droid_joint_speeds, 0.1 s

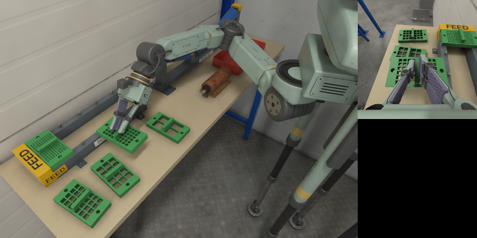R joints 57 97 -80 115 -66 50 -18, 717 181 124, 22 71 -67, 96 -30 0, 11. Torso joints 595. Base. Camera 404 635 682, 18 -68 -71, -96 -26 1

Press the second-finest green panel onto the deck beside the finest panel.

[-0.47, 0.02, -0.03, -0.81, 0.09, 0.20, -0.21, 1.00, 0.000, 0.000, 0.000, 0.00]
